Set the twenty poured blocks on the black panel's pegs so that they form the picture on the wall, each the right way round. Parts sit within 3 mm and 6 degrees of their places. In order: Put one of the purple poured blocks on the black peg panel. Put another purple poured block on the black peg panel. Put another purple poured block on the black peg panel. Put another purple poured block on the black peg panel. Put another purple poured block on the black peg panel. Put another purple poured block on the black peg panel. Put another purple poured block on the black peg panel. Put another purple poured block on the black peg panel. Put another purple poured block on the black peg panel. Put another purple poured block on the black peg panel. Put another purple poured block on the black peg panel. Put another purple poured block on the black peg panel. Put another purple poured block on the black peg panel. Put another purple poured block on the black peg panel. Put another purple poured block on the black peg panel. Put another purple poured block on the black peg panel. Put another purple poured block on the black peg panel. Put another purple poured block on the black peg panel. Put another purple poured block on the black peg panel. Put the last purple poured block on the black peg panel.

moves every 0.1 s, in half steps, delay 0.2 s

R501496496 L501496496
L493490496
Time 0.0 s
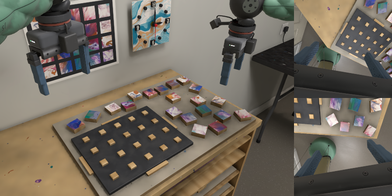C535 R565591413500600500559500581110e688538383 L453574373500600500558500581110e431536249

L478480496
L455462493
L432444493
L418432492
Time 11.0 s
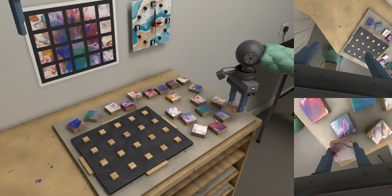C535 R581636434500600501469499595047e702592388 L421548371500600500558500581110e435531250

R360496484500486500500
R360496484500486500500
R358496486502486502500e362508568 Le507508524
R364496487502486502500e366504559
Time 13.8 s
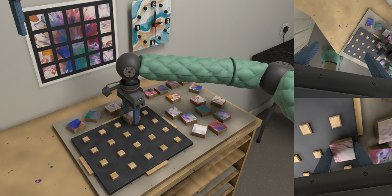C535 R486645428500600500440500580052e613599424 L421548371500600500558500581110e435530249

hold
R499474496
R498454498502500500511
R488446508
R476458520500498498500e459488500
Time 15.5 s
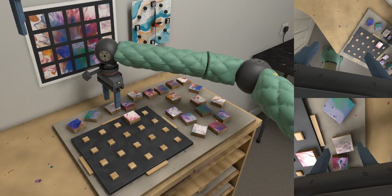C535 R467639445500600500435500576063e591596423 L421548371500600500558500581110e435530249

R502542498
R500528498502500500477
R500512498
R501500496500500500500
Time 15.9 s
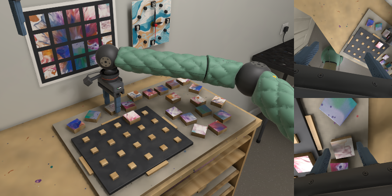C535 R467646445499600500435500576063e592600423 L421548371500600500558500581110e435530249

hold
R500492498
R500474498
R503452496500498500504e482482498
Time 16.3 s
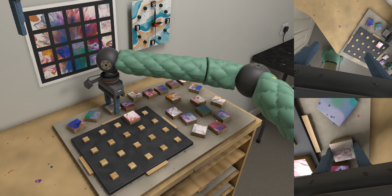C535 R467648445500600500435500576047e592600423 L421548371500600500558500581110e435530249

R515440489500486500500
R532442482500468500500
R557458469500442500500
R577478460500420500500
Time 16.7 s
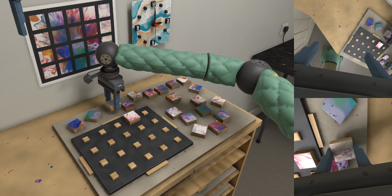C535 R468639444500600500430500572047e595596424 L421548371500600500558500581110e435530249

R589492455500408500500e575502505
R591496453500408500500
R589496453500408500500
R589500453498408500500
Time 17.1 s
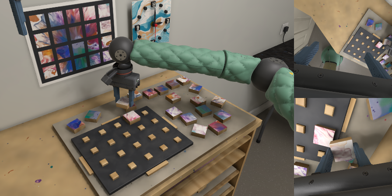C535 R482636438499600500405499531047e607596424 L421548371500600500558500581110e435530250

R584502456498410498500
R578508458498420498500e560504494
R557512469500442500500
R536512481500464500500
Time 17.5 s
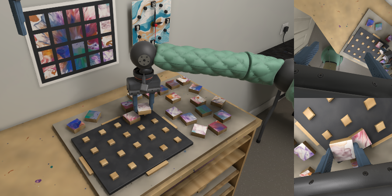C535 R499636429499600500405499468047e625596423 L421548371500600500558500581110e435530249

R516508489500482500500
hold
hold
hold
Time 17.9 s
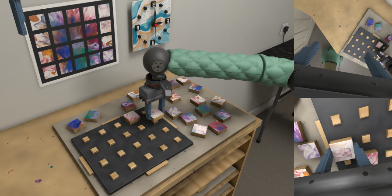C535 R508639424500600500419500441047e634597422 L421548371500600500558500581110e435530250

R502506498
R502516498500500498500
R502520498
R500516498
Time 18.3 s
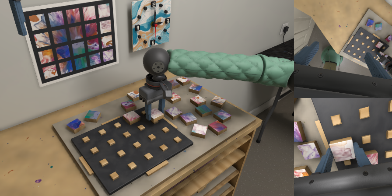C535 R508640424500600500420499441047e634597422 L421548371500600500558500581110e435530250

R500514498 L501498496
R501510496500500500510
R501506496500500500505
hold
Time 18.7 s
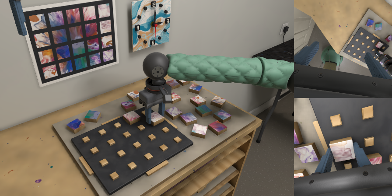C535 R508644424500600500420500440047e634598422 L421548371500600500558500581110e435530250

hold
hold
hold
hold
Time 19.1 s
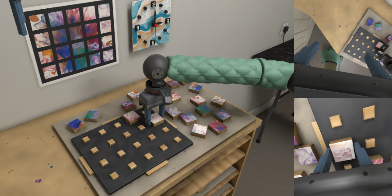C535 R508645424500600500420500440052e634599422 L421548371500600500558500581110e435530250

hold
R500474498502500500500
R502454500502502500512
R514448513502508500500
R530456533500520500500
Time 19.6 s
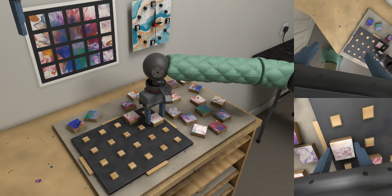C535 R508641425500600500419500441052e634598422 L421548371500600500558500581110e435530250

R554474564500536500500e536494493
R574488590500550500500e555494489
R585496603500558500500e558498485
R587496603500560500500e552502486
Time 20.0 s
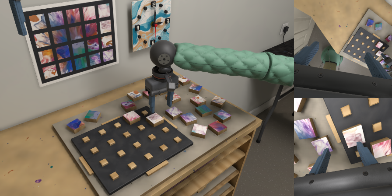C535 R518635436500600500408500460064e643595420 L421548371500600500558500581110e435530250

R585496603502560500500e544502486
R585496605502560500500e537500489
R584496602502558500500
R585498603500560498500
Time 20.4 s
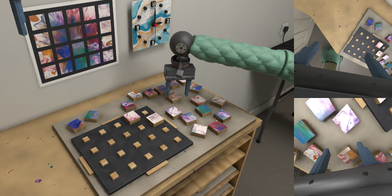C535 R533636455500600500400500496064e652595417 L421548371500600500558500581110e435530249

R581504596500556498500
R571508586500548500500
R553512562502536500500
R533514537502524500500
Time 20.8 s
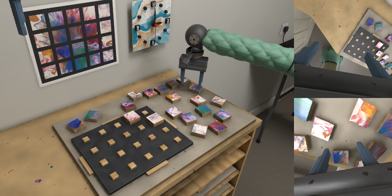C535 R550637476500600499407500537064e660595415 L421548371500600500558500581110e434530249

R515510515
hold
hold
hold
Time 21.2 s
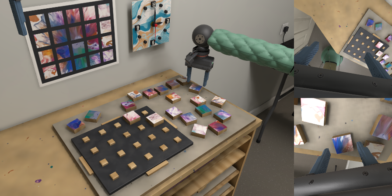C535 R557640484500600500413500550064e662596413 L421548371500600500558500581110e434530249

R500516498
R500534498
R500538498
R499526496500500498476
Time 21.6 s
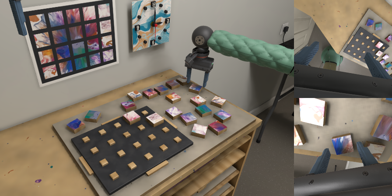C535 R557643484500600500413500550064e663596413 L421548371500600500558500581110e434530249

R499512496
hold
hold
hold
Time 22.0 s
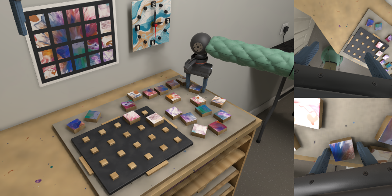C535 R556648484501600500413501550064e662597413 L421548371500600500558500581110e434530249

hold
hold
hold
hold
hold
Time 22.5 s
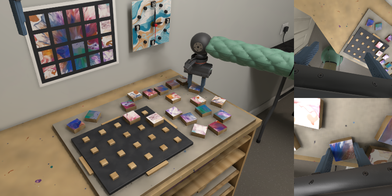C535 R556647484501600500413501550047e662597413 L421548371500600500558500581110e434530249

R500492498
R500472498502500500504
R499450494
R490440478500494502500e484490507
R478446457500488500500e482490509
R458462426500478500500e480496510
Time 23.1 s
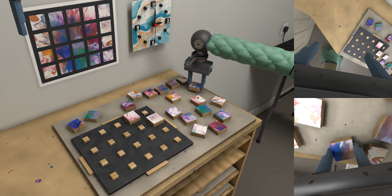C535 R556643484501600501413500549047e662597413 L421548371500600500558500581110e434530249

R441480398500470500500e475504511
R433490385498466500500e471506513
R432494382498466500500e467504514
R432496382500466500500e460504514
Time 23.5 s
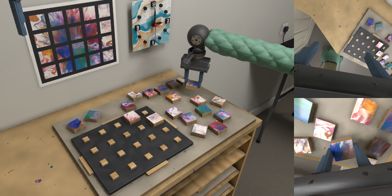C535 R547635467500600501406500534047e661595414 L421548371500600500558500581110e435530249

R434496383500466500500e458502518
R432496380498466500500e449502518
R432496380498466502500
R432496382500466502500
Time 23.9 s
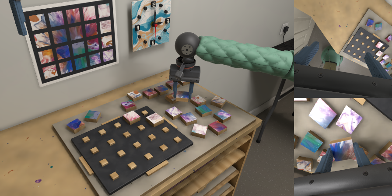C535 R533635444501600501401500510047e654595417 L421548371500600500558500581110e435530249

R432496382500466500500
R430496380498466500500e418502522
R430496380498466500500
R432496380500466500500
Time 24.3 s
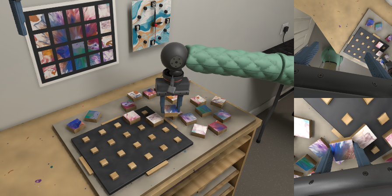C535 R520635423500600501401500489047e646596419 L421548371500600500558500581110e435530249

R432498380500466500500
R434498383500466500500e399502514
R434498383498466500500
R438500390500468502500
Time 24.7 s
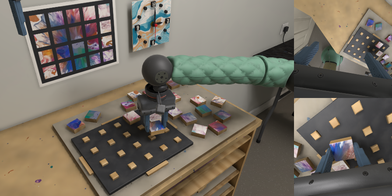C535 R506635400500600501406501466047e628596423 L421548371500600500558500581110e435530250

R442506401500472502500
R458510424500478500500
R473512452498486500500
R488508477
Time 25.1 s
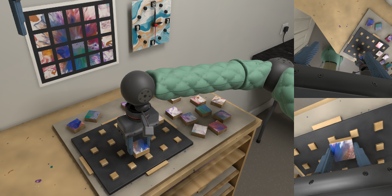C535 R491637376500600501417500444047e605597424 L421548371500600500558500581110e435530250

hold
hold
hold
R501508496
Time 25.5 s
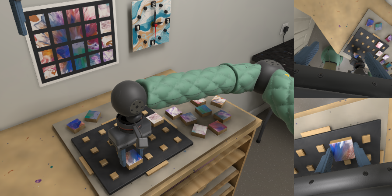C535 R489639372500600500420500440047e602598424 L421548371500600500558500581110e435530250

R501518494
R503522496e500508500
R502518498502500500500
R502514498
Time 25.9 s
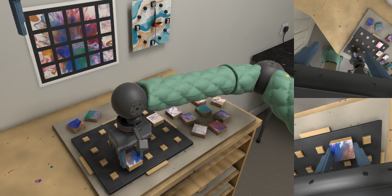C535 R489641371500600500420500440047e603599424 L421548371500600500558500581110e435530250

R501512496500500500510
R499504496500500500505
hold
hold
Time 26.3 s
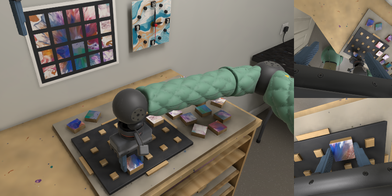C535 R489644372500600500420500441047e603599424 L421548371500600500558500581110e435530250

R500496498
hold
hold
hold
R501476496
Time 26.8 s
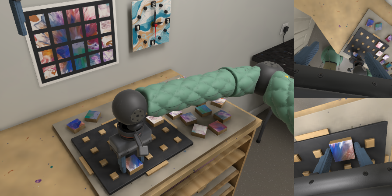C535 R489645371500600501420500440052e603599424 L421548371500600500558500581110e435530250

R504456499498500500512
R516448513
R532458533500504500500
R557472562500506500500
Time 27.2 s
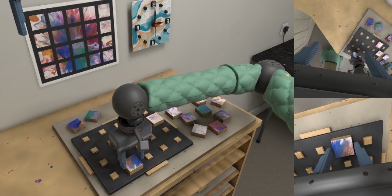C535 R490638372500600500420500440064e604597424 L421548371500600500558500581110e435530250

R577488585500510500500
R590496602500512500500e620498493
R592498602502510500500e617496485
R590496602502510498500e609500483
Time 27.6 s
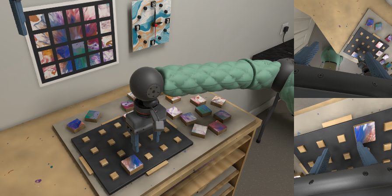C535 R504635388500600500416499446064e625596424 L421548371500600500558500581110e435530250

R588496599500510498500e602502480
R588498599500512500500e596502476
R588498599500512500500e591500473
R584504592500510500500
